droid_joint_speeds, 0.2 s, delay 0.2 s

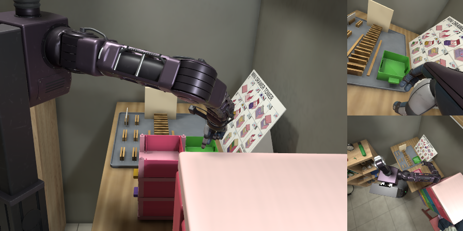R joints 79 88 -113 99 110 -25 -14, 398 -379 925, -10 23 -97, 98 20 -6, 27, tips 12 19 104, 20 59 105, 5 59 105, -8 34 55, -18 33 50. Torso joints 752. Base. Camera -608 -846 1525, 78 46 -42, 53 -85 5

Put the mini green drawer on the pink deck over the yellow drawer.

[-0.97, -0.54, 0.89, -0.56, 0.93, 0.16, -1.91, 0.66, 0.000, 0.000, 0.000, 0.000, 0.000, 0.000, 0.000, 0.000, 0.000, 0.000, 0.000, 0.000, 0.000, 0.000, 0.000, 0.000, 0.000, 0.000, 0.00]
